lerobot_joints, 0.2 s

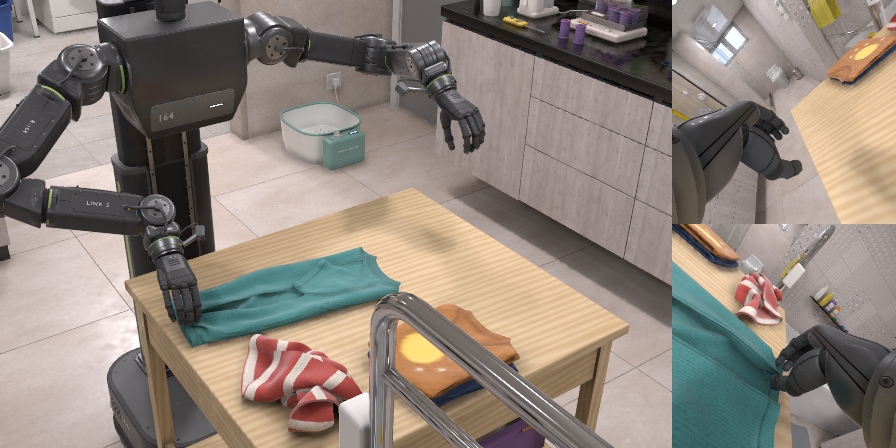R joints 56 55 -89 120 -1 -71 94, 515 -205 851, 34 -5 -94, 93 -13 34, 13, tips 13 26 104, 18 52 105, 3 53 105, -10 53 102, -23 54 92. L joints -7 71 19 116 59 -59 21, 500 427 1022, 26 0 -97, -97 0 -26, 40, tips 12 -13 104, 18 -66 105, 3 -66 105, -10 -66 102, -23 -68 92. Torso joints 719. Base. Camera 1723 -670 1776, -73 47 -50, 54 84 -1
{"right_j1.pos": 55.5, "right_j2.pos": 55.4, "right_j3.pos": -89.1, "right_j4.pos": 119.7, "right_j5.pos": -0.8, "right_j6.pos": -71.0, "right_j7.pos": 94.4, "right_grip.pos": 17, "right_thumb_x.pos": 12.7, "right_thumb_y.pos": 26.4, "right_thumb_z.pos": 104.1, "right_index_x.pos": 17.9, "right_index_y.pos": 52.3, "right_index_z.pos": 104.8, "right_middle_x.pos": 3.1, "right_middle_y.pos": 52.6, "right_middle_z.pos": 105.3, "right_ring_x.pos": -10.2, "right_ring_y.pos": 52.6, "right_ring_z.pos": 102.2, "right_little_x.pos": -23.4, "right_little_y.pos": 54.1, "right_little_z.pos": 91.7, "left_j1.pos": -7.4, "left_j2.pos": 70.9, "left_j3.pos": 19.1, "left_j4.pos": 115.7, "left_j5.pos": 59.3, "left_j6.pos": -58.6, "left_j7.pos": 21.4, "left_grip.pos": 49, "left_thumb_x.pos": 12.1, "left_thumb_y.pos": -13.5, "left_thumb_z.pos": 104.1, "left_index_x.pos": 17.6, "left_index_y.pos": -65.7, "left_index_z.pos": 105.1, "left_middle_x.pos": 3.4, "left_middle_y.pos": -65.8, "left_middle_z.pos": 105.1, "left_ring_x.pos": -10.5, "left_ring_y.pos": -65.7, "left_ring_z.pos": 102.3, "left_little_x.pos": -23.3, "left_little_y.pos": -67.9, "left_little_z.pos": 92.0, "t1.pos": 718.8, "forward.pos": 0.0, "left.pos": 0.0, "turn_left.pos": 0.0}

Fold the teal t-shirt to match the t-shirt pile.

{"right_j1.pos": 55.5, "right_j2.pos": 55.6, "right_j3.pos": -89.1, "right_j4.pos": 120.1, "right_j5.pos": -0.7, "right_j6.pos": -71.2, "right_j7.pos": 94.3, "right_grip.pos": 24, "right_thumb_x.pos": 12.7, "right_thumb_y.pos": 22.4, "right_thumb_z.pos": 104.1, "right_index_x.pos": 17.9, "right_index_y.pos": 56.3, "right_index_z.pos": 104.8, "right_middle_x.pos": 3.1, "right_middle_y.pos": 56.6, "right_middle_z.pos": 105.3, "right_ring_x.pos": -10.2, "right_ring_y.pos": 56.6, "right_ring_z.pos": 102.2, "right_little_x.pos": -23.4, "right_little_y.pos": 59.1, "right_little_z.pos": 91.7, "left_j1.pos": -7.4, "left_j2.pos": 70.9, "left_j3.pos": 19.1, "left_j4.pos": 115.7, "left_j5.pos": 59.3, "left_j6.pos": -58.6, "left_j7.pos": 21.4, "left_grip.pos": 50, "left_thumb_x.pos": 12.1, "left_thumb_y.pos": -13.3, "left_thumb_z.pos": 104.1, "left_index_x.pos": 17.6, "left_index_y.pos": -65.8, "left_index_z.pos": 105.1, "left_middle_x.pos": 3.4, "left_middle_y.pos": -65.9, "left_middle_z.pos": 105.0, "left_ring_x.pos": -10.5, "left_ring_y.pos": -65.9, "left_ring_z.pos": 102.3, "left_little_x.pos": -23.3, "left_little_y.pos": -68.0, "left_little_z.pos": 92.0, "t1.pos": 718.8, "forward.pos": 0.0, "left.pos": -0.3, "turn_left.pos": 0.0}
